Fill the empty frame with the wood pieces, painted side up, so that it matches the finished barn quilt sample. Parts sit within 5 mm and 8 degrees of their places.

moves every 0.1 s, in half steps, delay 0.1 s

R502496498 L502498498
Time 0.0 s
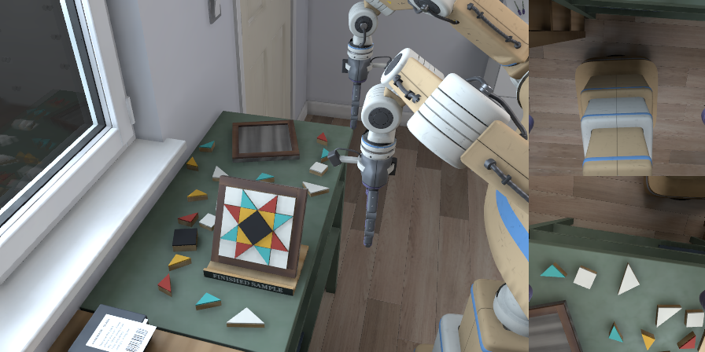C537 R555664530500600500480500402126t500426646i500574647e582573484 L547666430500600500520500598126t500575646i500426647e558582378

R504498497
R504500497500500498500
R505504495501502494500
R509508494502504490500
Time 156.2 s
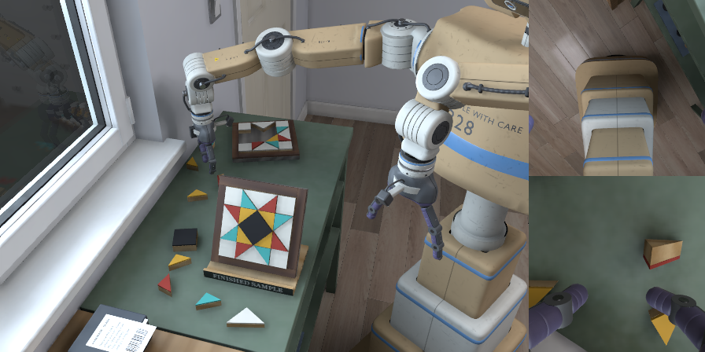C537 R455713542500600500537500407045t500469646i500531647e507626535 L561666417500600500434500575126t500575646i500426647e609582393

R510520500
R508518499
R508514499
R508510499
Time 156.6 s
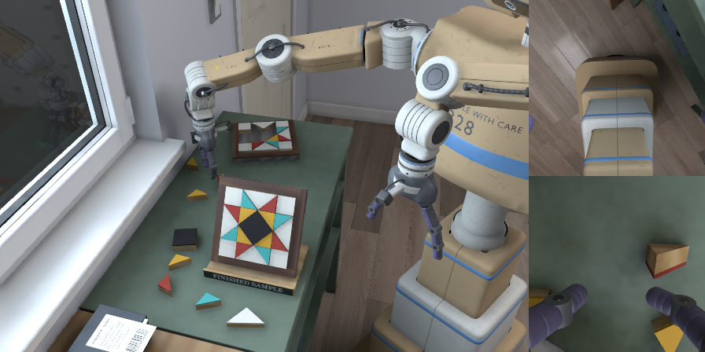C537 R455717542500600500537500407045t500469646i500531647e507629533 L561666417500600500434500575126t500575646i500426647e609582393

R508504499
R510500500
R514496502
R519492503
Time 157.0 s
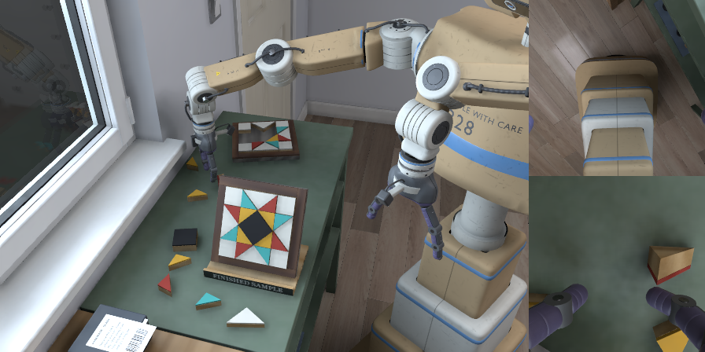C537 R455720542500600500537500407045t500469646i500531647e507631533 L561666417500600500434500575126t500575646i500426647e609582393

R521488505
R521486505
R521486503
R521490503
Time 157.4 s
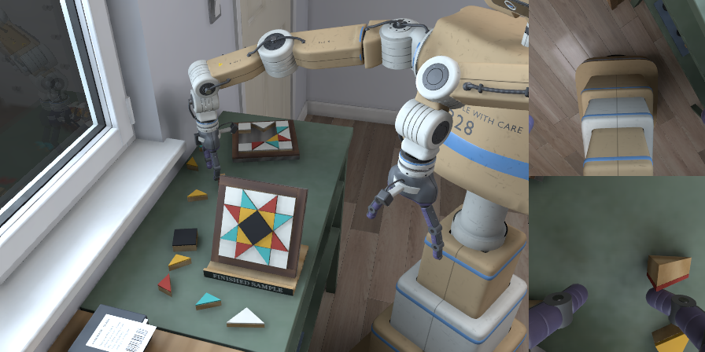C537 R458718543500600500537500407045t500469646i500531647e509627544 L561666417500600500434500575126t500575646i500426647e609582393

R519492503
R519492505
R521492505
R521494505
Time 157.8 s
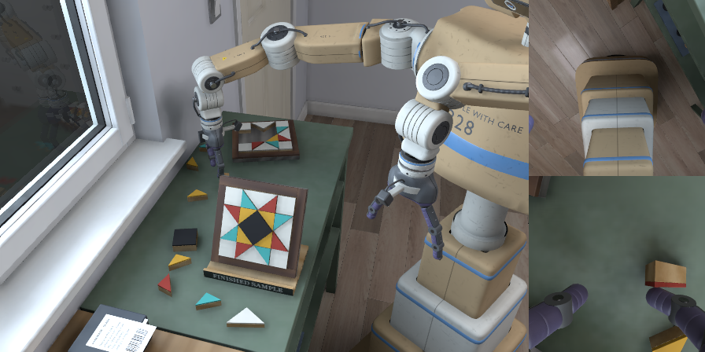C537 R460717544500600500537501407045t500469646i500531647e511626548 L561666417500600500434500575126t500575646i500426647e609582393

R519494505
R519496505
R517496503
R510494502
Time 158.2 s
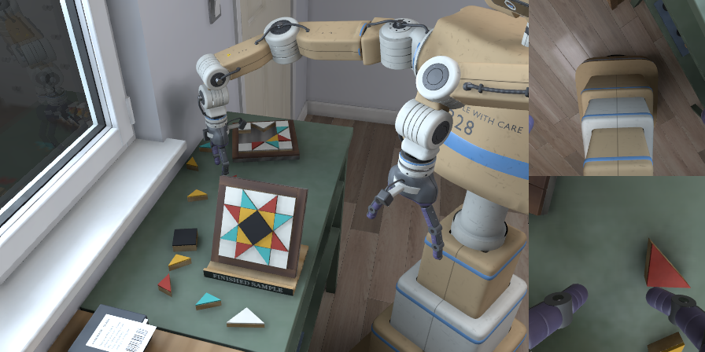C537 R464717545500600500537500407045t500469646i500531647e513625553 L561666417500600500434500575126t500575646i500426647e609582393

R504488499
R504478499
R504470499
R504472499
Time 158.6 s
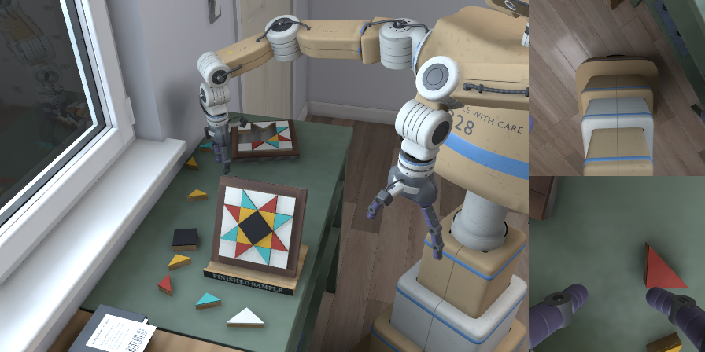C537 R464715546500600500537500407045t500469646i500531647e513624555 L561666417500600500434500575126t500575646i500426647e609582393

R506480499
hold
R504494499
hold
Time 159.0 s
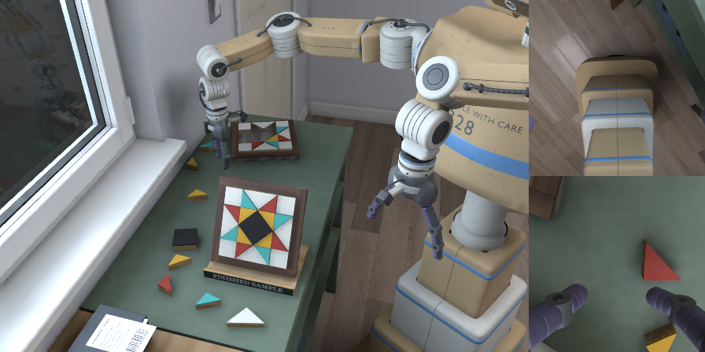C537 R464711545500600500537500407045t500469646i500531647e514622556 L561666417500600500434500575126t500575646i500426647e609582393

hold
hold
hold
R506496499
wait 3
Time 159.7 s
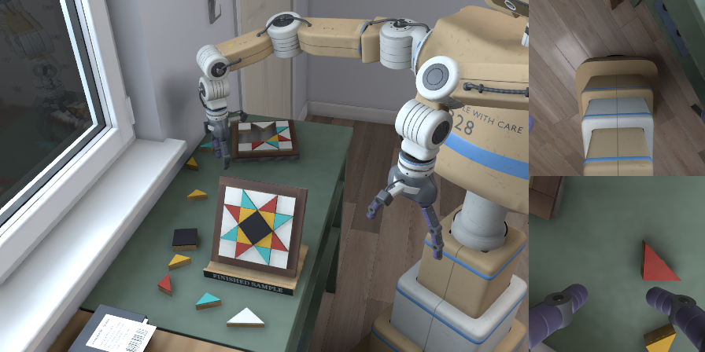C537 R464711545500600500537500407045t500469646i500531647e514622556 L561666417500600500434500575126t500575646i500426647e609582393

R506470499500496500500t500510500i500489500
R508450497500484500500t500504499i500494499
R512466486500456500500t500504500i500496500e502482502
R516498475500428500500t500502500i500498500e497492496
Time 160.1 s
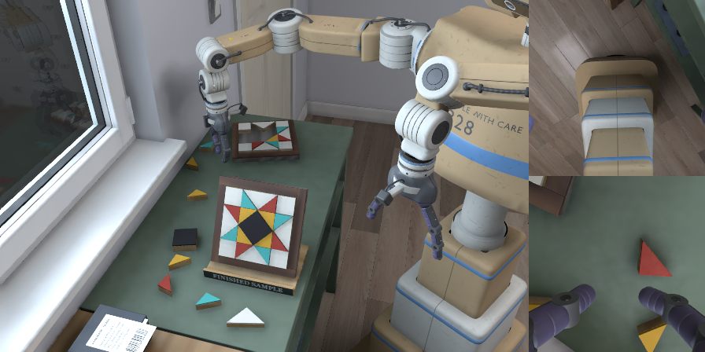C537 R465705545500600500545500411033t500475646i500524646e514620557 L561666417500600500434500575126t500575646i500426647e609582393

R518518471500414500500t500506499i500492498
R518528471500420500500t500504500i500496500
R516526475500438500500t500503499i500494498
R513516482500458500500t500507498i500489497
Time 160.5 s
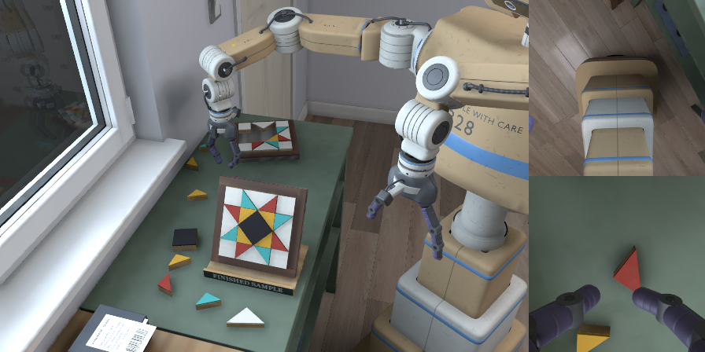C537 R468710539500600500587500451024t500479645i500520646e514620557 L561666417500600500434500575126t500575646i500426647e609582393

R511506490500478500500t500501500i500497500
Rt500505499i500493498
R504496499t500497502i500506503
Ri500506502
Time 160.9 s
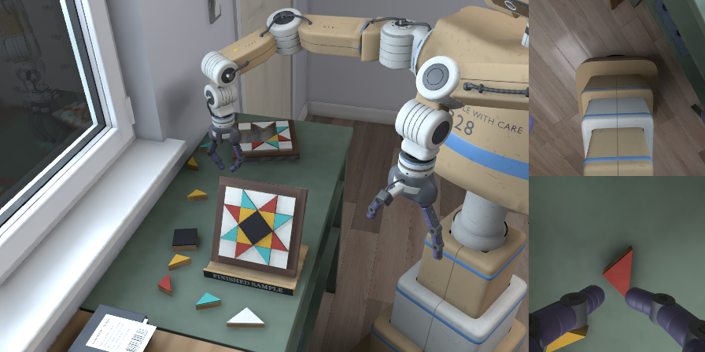C537 R469712537500600500594500465014t500483644i500513644e514620557 L561666417500600500434500575126t500575646i500426647e609582393

hold
hold
R502510500t500499500
R502524500
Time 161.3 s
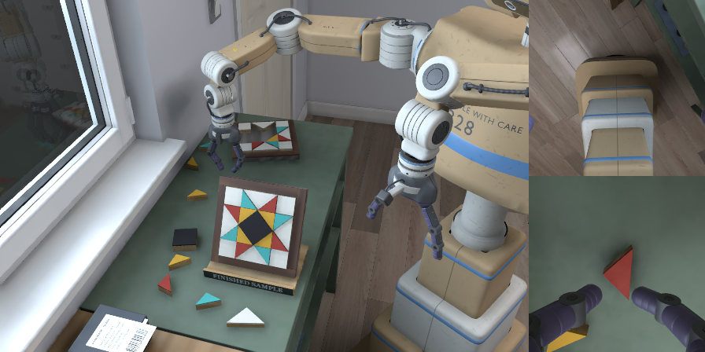C537 R469712537500600500593500464023t500480646i500519646e514620557 L561666417500600500434500575126t500575646i500426647e609582393

R504532501
R504532501
R504522499
R504510499
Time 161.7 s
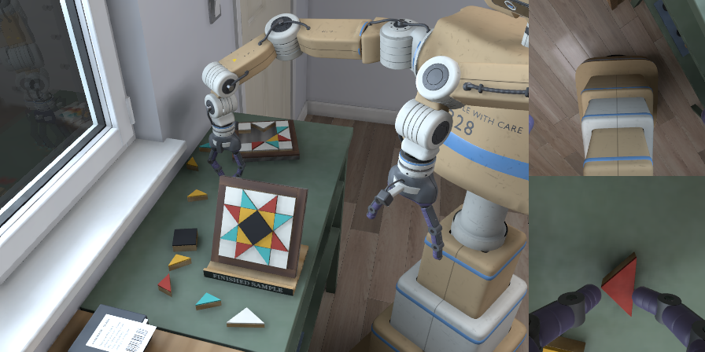C537 R469720537500600500593500464024t500480646i500520647e513623555 L561666417500600500434500575126t500575646i500426647e609582393

R504502499
R504498499
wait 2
Rt500505500i500495500
hold
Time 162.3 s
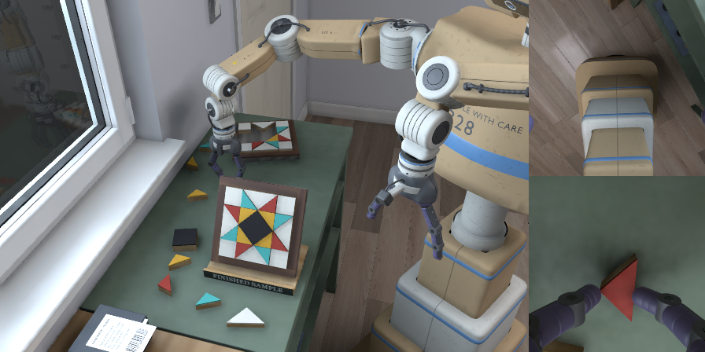C537 R469721537500600500593500464024t500480646i500520647e513624554 L561666417500600500434500575126t500575646i500426647e609582393

Rt500505500i500495500
Rt500503499i500494498
Rt500507497i500489496
Rt500507497i500488495
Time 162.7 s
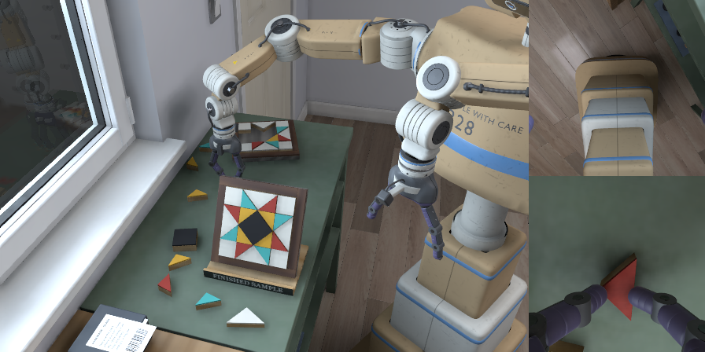C537 R469721537500600500593500464015t500485646i500516647e513624554 L561666417500600500434500575126t500575646i500426647e609582393

Rt500507498i500489496
Rt500508497i500487495
Rt500509497i500486495
R504494499t500510496i500485494
R504492499t500511496i500484493
R504490499t500512495i500483492
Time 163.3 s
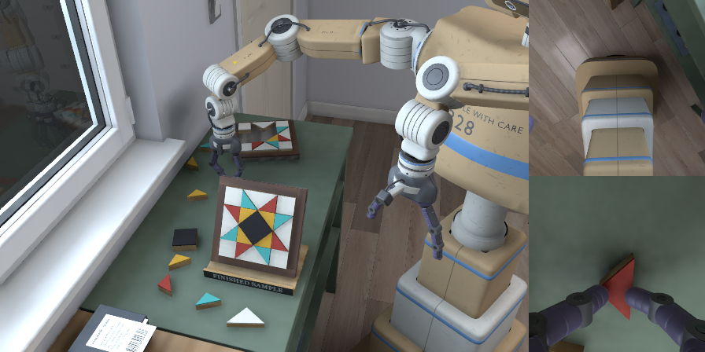C537 R469720537500600500593500464012t500485646i500514646e513624555 L561666417500600500434500575126t500575646i500426647e609582393

R504490499t500513495i500481492
R504492499t500513494i500480491
Rt500514493i500479490
Rt500515493i500478489
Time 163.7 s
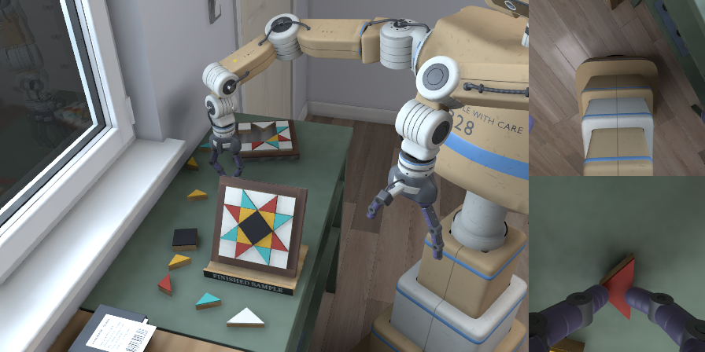C537 R469719537500600500593500464012t500486646i500514646e513623555 L561666417500600500434500575126t500575646i500426647e609582393

Rt500516493i500477489
R504482501500504500500i500476488
R504458501500510500500
R507444509500530500500
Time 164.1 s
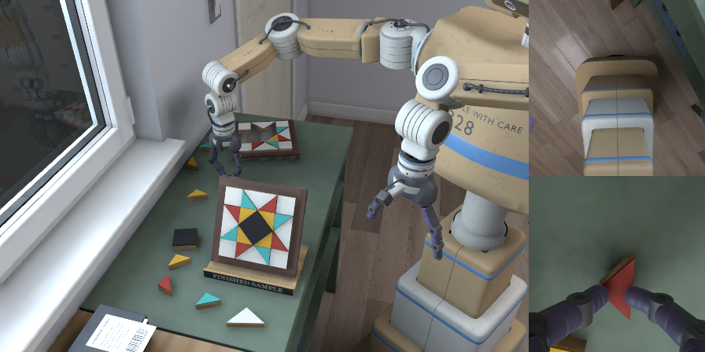C537 R469717537500600500592500462012t500486646i500514646e513623555 L561666417500600500434500575126t500575646i500426647e609582393

R516444524500560500500
R524450539500582500500
R530466548500588500500
R531480556500588498500
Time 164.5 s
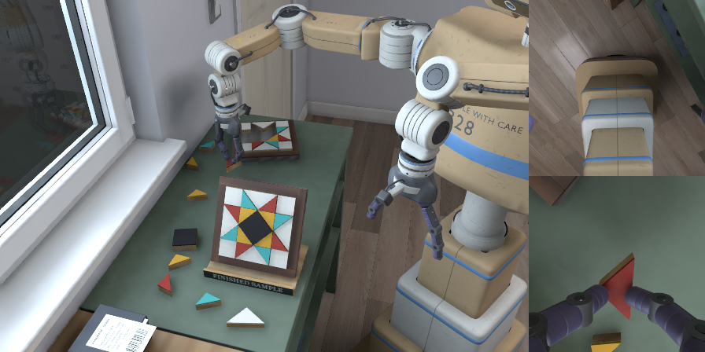C537 R472706543499600500565501424012t500486646i500514646e518619562 L561666417500600500434500575126t500575646i500426647e609582393

R534486560500590498500
R533488558500588500500
R534490561500588500500
R534492561500588500500
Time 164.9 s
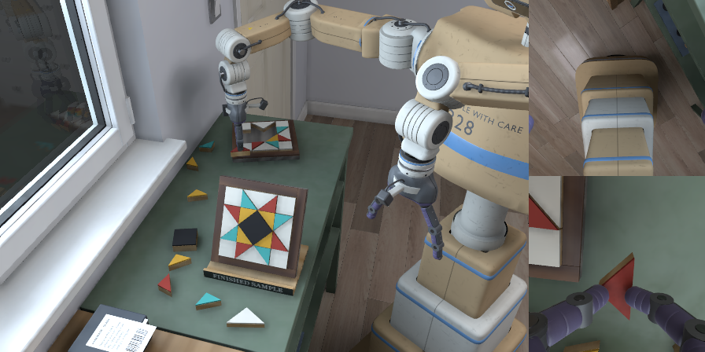C537 R478704556500600500504500400012t500486646i500514646e525618572 L561666417500600500434500575126t500575646i500426647e609582393

R534494560500588500500
R536496561500590500500
R536496561500588500500
R534498560500588500500e529482520
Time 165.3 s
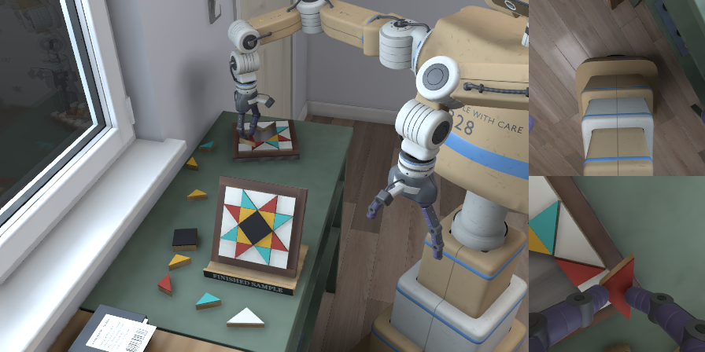C537 R485704570500600500441500419012t500486646i500514646e533616579 L561666417500600500434500575126t500575646i500426647e609582393

R534500561500590500500e525480514
R534500561500588500500e527490518
R534500561500588500500
R534502560500588500500
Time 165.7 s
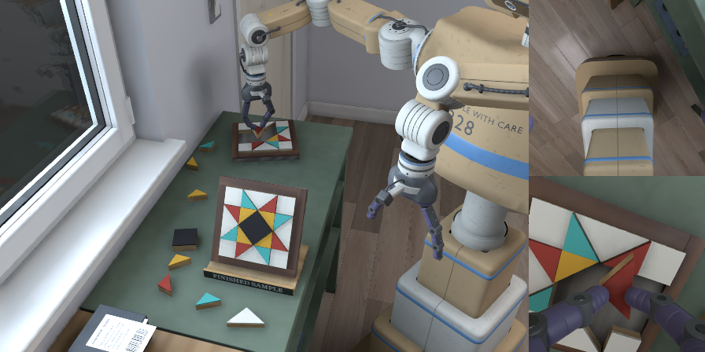C537 R492704583500600500403500474012t500486646i500514646e541613584 L561666417500600500434500575126t500575646i500426647e609582393

R536506563500590500500
R534508563500588502500
R534510561500584502500
R530512550500570500500
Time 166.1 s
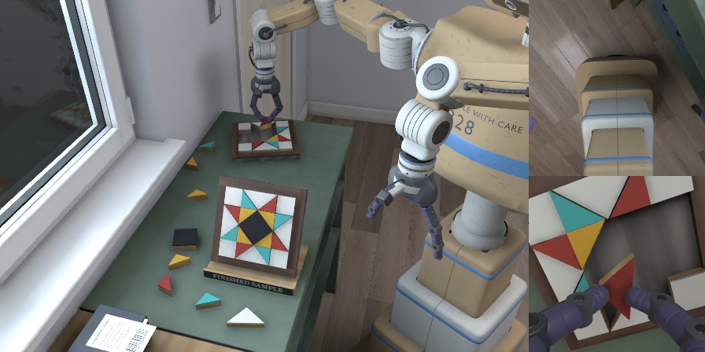C537 R499707597500600500408500539012t500486646i500514646e546613587 L561666417500600500434500575126t500575646i500426647e609582393

R522510539500552500500
R516504524500532500500
R509500509
R504498501502502502500
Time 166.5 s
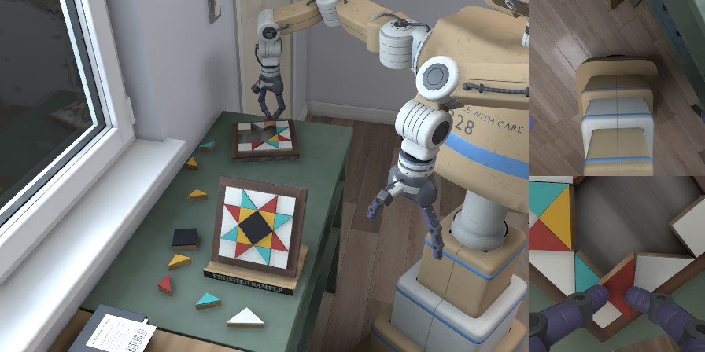C537 R502709604500600499426501567012t500486646i500514646e549615588 L561666417500600500434500575126t500575646i500426647e609582393

hold
R502496498500500500500
hold
R504496499
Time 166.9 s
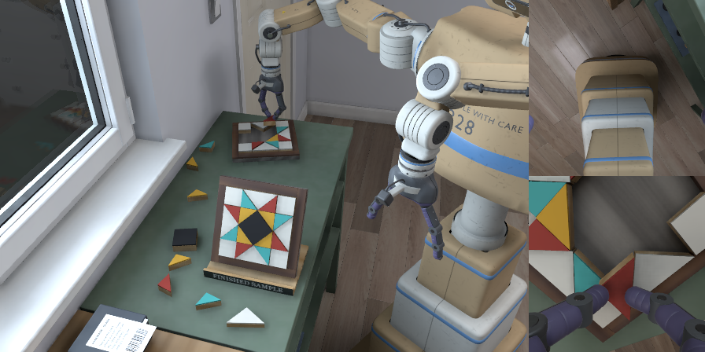C537 R502709604500600500426500568012t500486646i500514646e549615588 L561666417500600500434500575126t500575646i500426647e609582393

R504498499
R504502499
R502508500
R502512500
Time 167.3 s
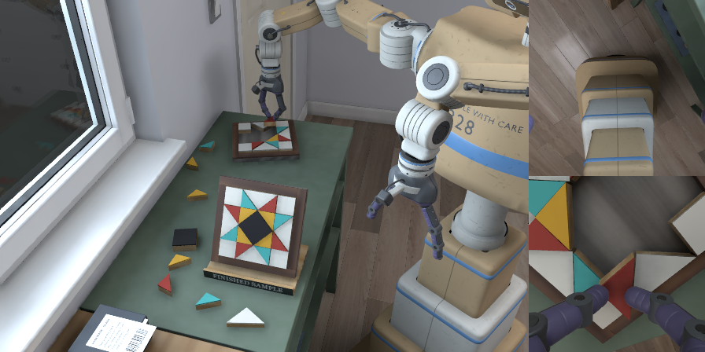C537 R502710605500600500426500568012t500486646i500514646e549615588 L561666417500600500434500575126t500575646i500426647e609582393

R504514499
R504514501
R505512503
R505510507
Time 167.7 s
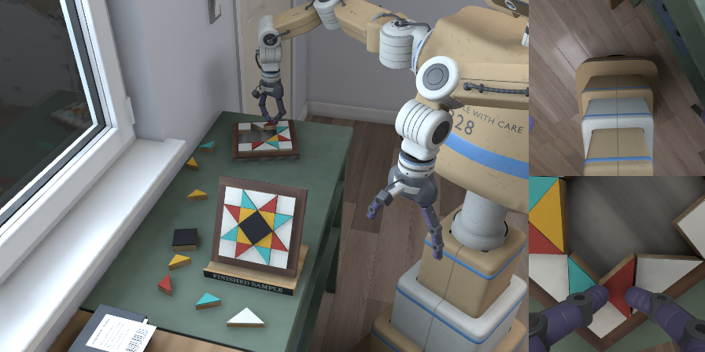C537 R503714605500600500426500568012t500486646i500514646e547616588 L561666417500600500434500575126t500575646i500426647e609582393

R507506507
R505504505
R505500503
hold
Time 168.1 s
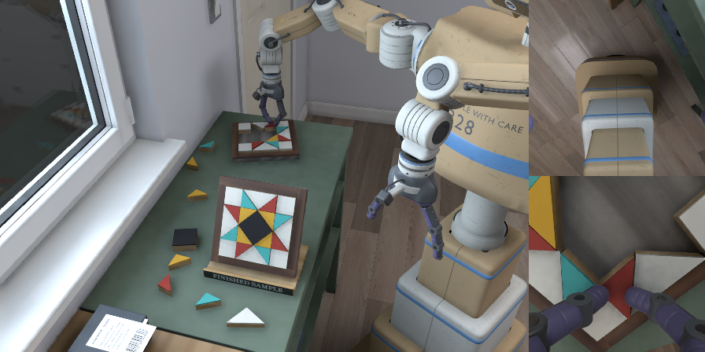C537 R503716607500600500426500568012t500486646i500514646e547617587 L561666417500600500434500575126t500575646i500426647e609582393

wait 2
Rt500514493i500479489
Rt500507497i500489495
Rt500497499i500501499
Rt500494500i500506500
Rt500494501i500507501
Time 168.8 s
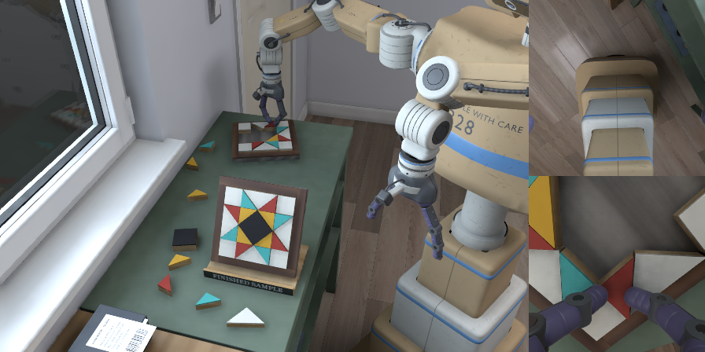C537 R503716607500600500426500568013t500484645i500514645e547617587 L561666417500600500434500575126t500575646i500426647e609582393

hold
Ri500503501
hold
R502484498500494500500
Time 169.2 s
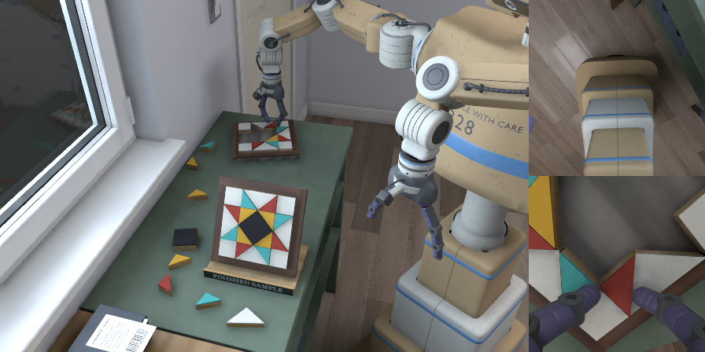C537 R503716607500600500426500568024t500479646i500520647e547617587 L561666417500600500434500575126t500575646i500426647e609582393

R499462494500486500500t500501500
R488452476502466498500
R467458444506440497500e476486490
R449468417508420497500e460496480
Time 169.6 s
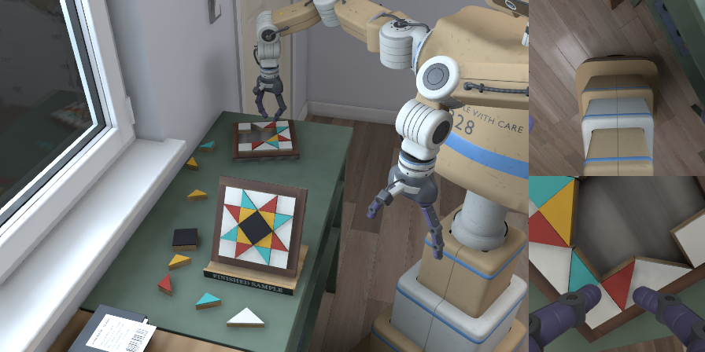C537 R500709603501600501415500552024t500480646i500520647e547614588 L561666417500600500434500575126t500575646i500426647e609582393

R438478402508414497500
R435488395508414499500
R432492391506414501500
R430496391506414501500
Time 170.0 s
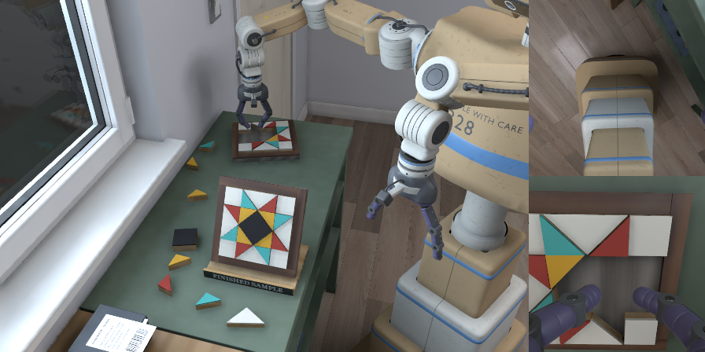C537 R486705582499600507400500491024t500480646i500520647e538614582 L561666417500600500434500575126t500575646i500426647e609582393

R430498391507414503500
R435500395507416505500
R435502395505416505500
R433506393505416505500
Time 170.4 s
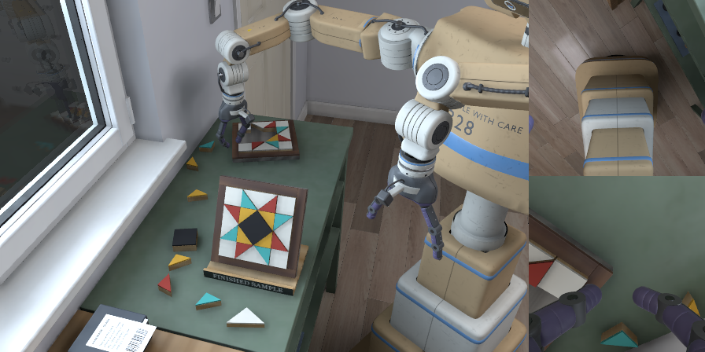C537 R470706558491599509427500432024t500480646i500520647e525618572 L561666417500600500434500575126t500575646i500426647e609582393

R433508395505416507500e450516429
R433512395504414510500
R436512403502418510500
R449516419501430508500
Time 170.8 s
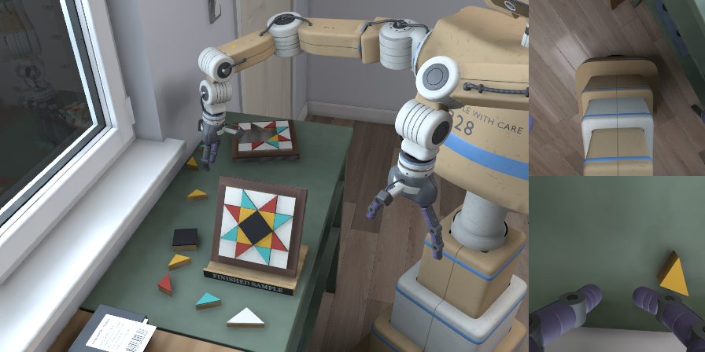C537 R455709535483598503482500402024t500480646i500520647e514622557 L561666417500600500434500575126t500575646i500426647e609582393

R465512443499450506500
R481508469499470504500
R494502489
R502496498500498502500
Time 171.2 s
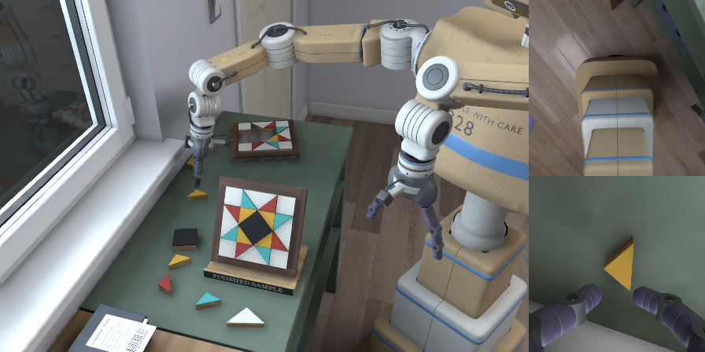C537 R447712524480598497514500401024t500480646i500520647e509625545 L561666417500600500434500575126t500575646i500426647e609582393

hold
hold
R504510501500498500500
R504526501
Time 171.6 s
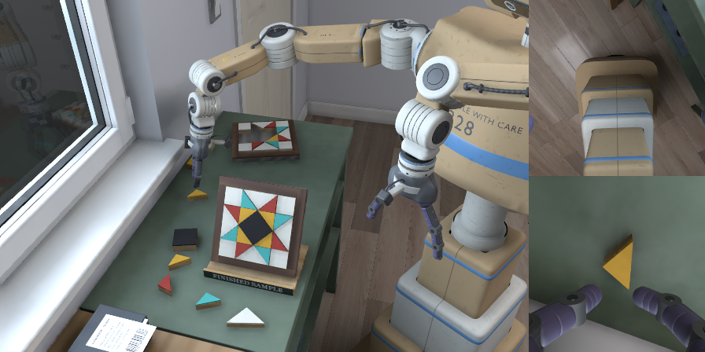C537 R447712524479598497515500401024t500480646i500520647e509625545 L561666417500600500434500575126t500575646i500426647e609582393

R504532499
R504530499
R506522501
R506512501
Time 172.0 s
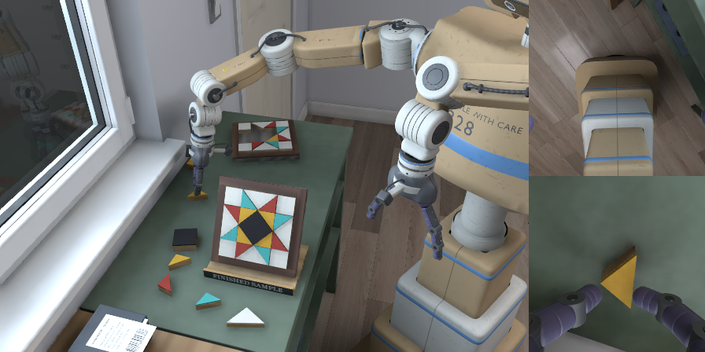C537 R447720524480598497516500401024t500480646i500520647e509628543 L561666417500600500434500575126t500575646i500426647e609582393

R504502501
hold
R504496499500498500500
hold
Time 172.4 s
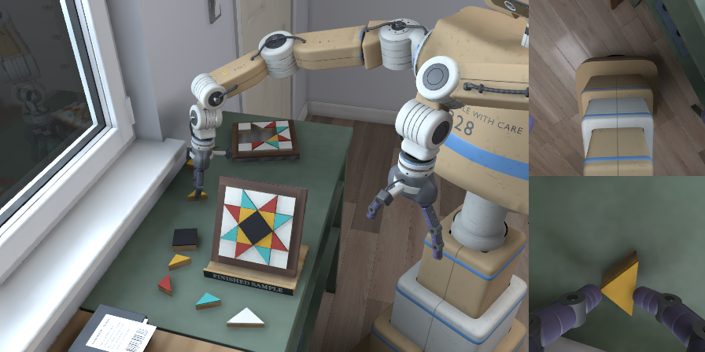C537 R447721524480598497516500401024t500480646i500520647e509630542 L561666417500600500434500575126t500575646i500426647e609582393

hold
Rt500506500i500495500
hold
Rt500506500i500494500
Rt500504498i500494498
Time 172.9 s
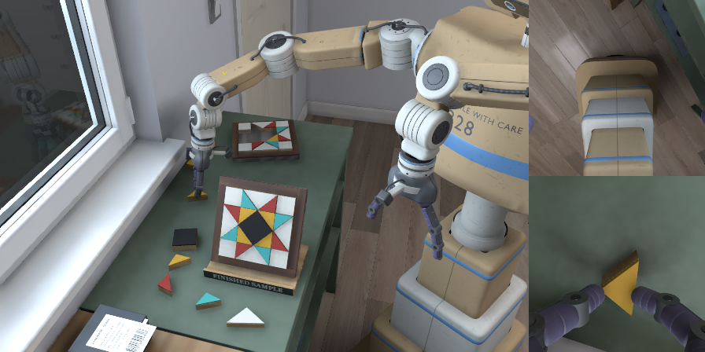C537 R447721524480598497516500401019t500483647i500518647e509629542 L561666417500600500434500575126t500575646i500426647e609582393

Rt500508497i500488496
Rt500508497i500488495
Rt500508497i500487495
R504496501t500509497i500486495
R504494501t500510496i500485494
R506490499t500511496i500484494
R506488499t500510496i500485494
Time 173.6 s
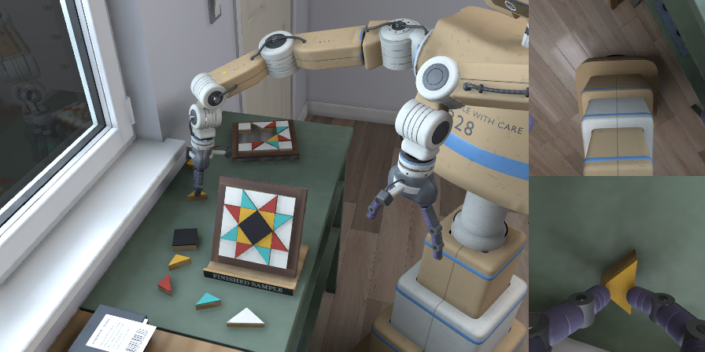C537 R447720524480598497517500401012t500487646i500515647e509629542 L561666417500600500434500575126t500575646i500426647e609582393

Rt500508497i500488495
hold
R504494499
hold
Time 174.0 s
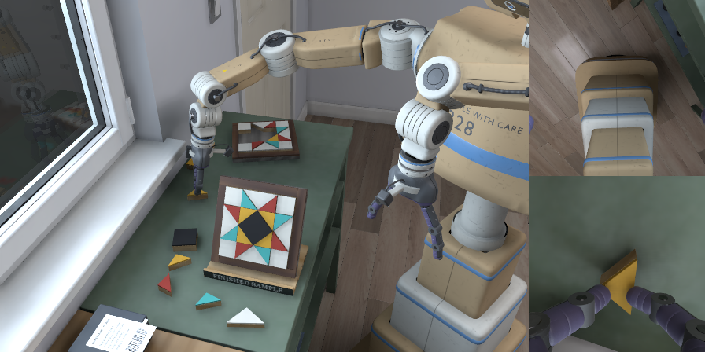C537 R447720524480598497516500401012t500487646i500515647e509629543 L561666417500600500434500575126t500575646i500426647e609582393

hold
hold
R506474501500502502500
R511448506500506502500
R529434530500516500500
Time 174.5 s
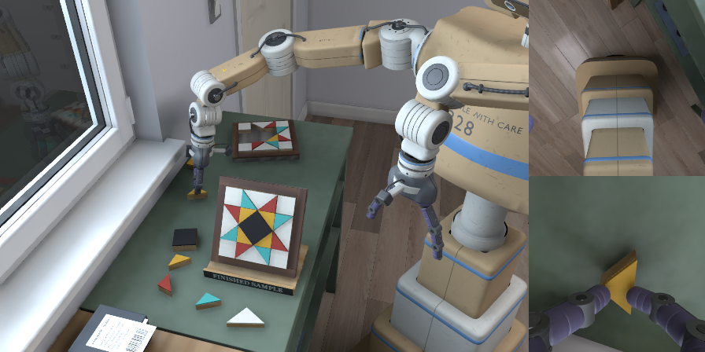C537 R447718524479598497516500401012t500487646i500515647e509628544 L561666417500600500434500575126t500575646i500426647e609582393

R547436557500526498500t500510496i500485494
R565452581498532500500t500511495i500483493
R575474593498534500500t500513494i500480491
R578484599500534498500t500515493i500478490
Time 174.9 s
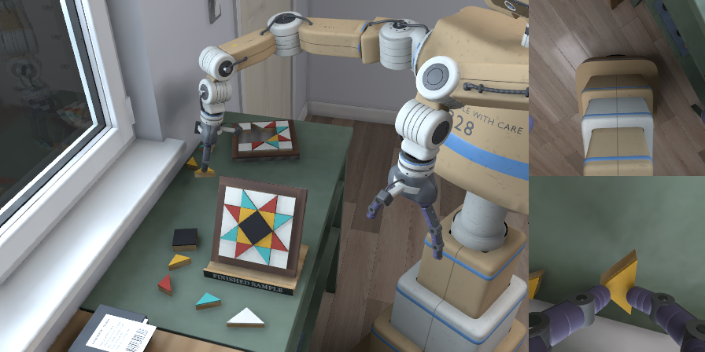C537 R456706535478598500499500400012t500487646i500515647e516621560 L561666417500600500434500575126t500575646i500426647e609582393

R578488599500534498500t500516492i500475488
R579494601500532498500t500517492
R578496599500532498500e568480558
R576498597500532498500t500515494i500478490e569486550
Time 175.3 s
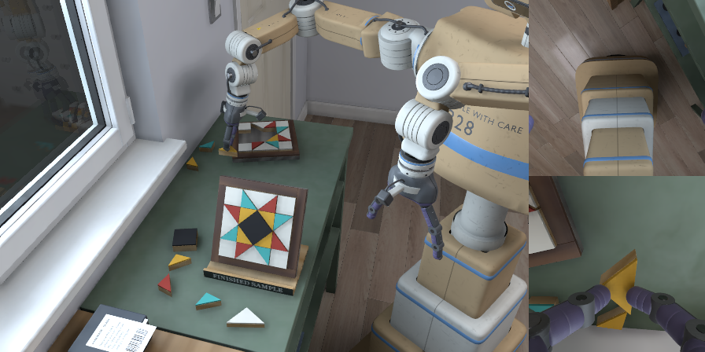C537 R472704557479598506474500403012t500487646i500515647e531616577 L561666417500600500434500575126t500575646i500426647e609582393

R578502599500532498500t500509496i500485494
R576504597500532500500t500508497i500488495
R576506595500532500500
R573510594500530498500e563494525
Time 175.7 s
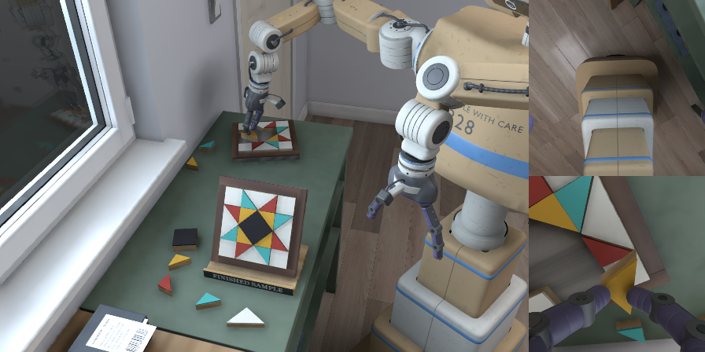C537 R488705579481598510452500413012t500487646i500515647e547612587 L561666417500600500434500575126t500575646i500426647e609582393

R566514583500528498500
R550514563500522500500
R535510543500514500500
R519504519
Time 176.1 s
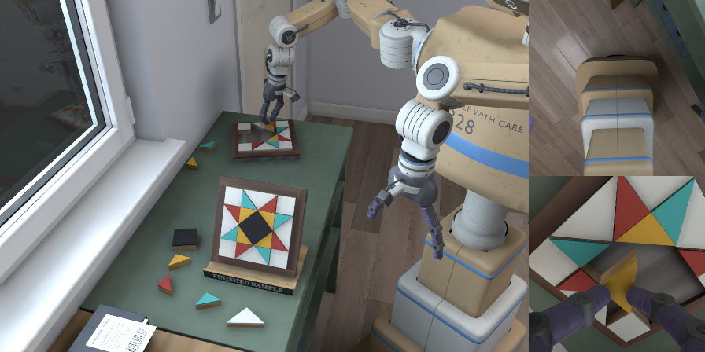C537 R502708597484598513435500424012t500487646i500515647e559611592 L561666417500600500434500575126t500575646i500426647e609582393

R507498505500502500500
hold
hold
hold
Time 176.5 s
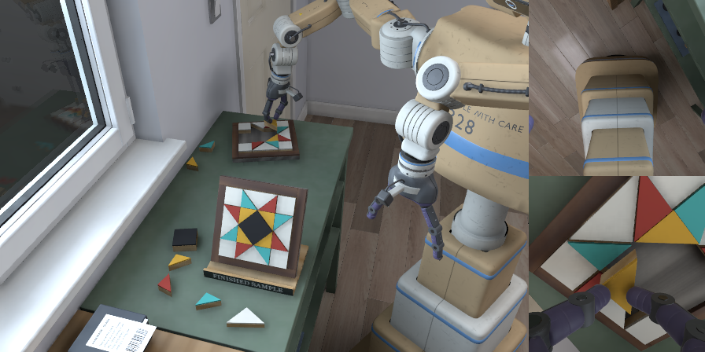C537 R504709600485598514432500427012t500487646i500515647e560611592 L561666417500600500434500575126t500575646i500426647e609582393

hold
R502498500
R500498500
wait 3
R502500498
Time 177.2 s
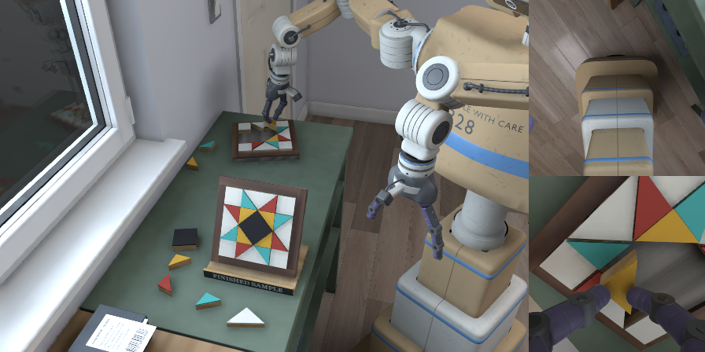C537 R503709600485598514432500426012t500487646i500515647e560611592 L561666417500600500434500575126t500575646i500426647e609582393

R498504498
R498510500
R502514500
R504514499500500502500
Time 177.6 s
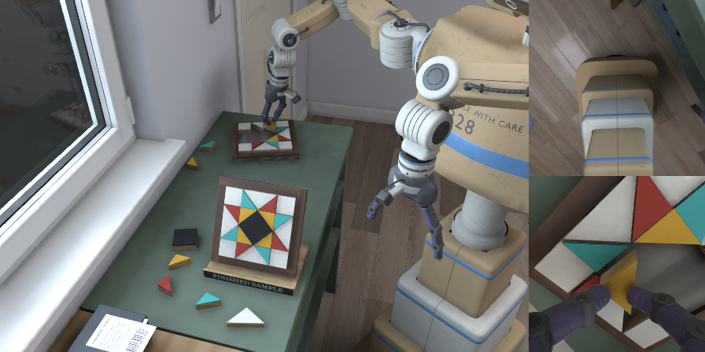C537 R503711600485598514432500426012t500487646i500515647e559611592 L561666417500600500434500575126t500575646i500426647e609582393

R504512501
R507510503
R509508503
R508506501
